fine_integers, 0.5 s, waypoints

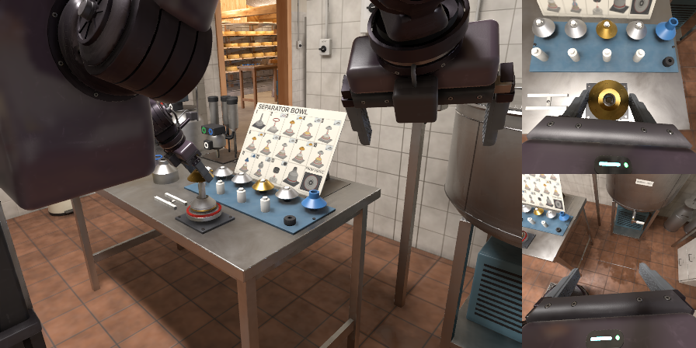R 272 -420 1154, 66 15 -73, 30 -95 8, 110. L 449 252 905, 53 -5 -85, -10 -100 0, 73. Base. Camera -118 -564 1250, 66 67 -34, 70 -71 -4
27164,-42002,115416,-28490,-4861,-11344,11000,44935,25191,90523,29919,-1481,8591,7299,0,0,0

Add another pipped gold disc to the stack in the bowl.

27168,-41977,115424,-28501,-4866,-11334,11000,44918,25170,84136,29931,-1462,8606,7113,7,3,-2
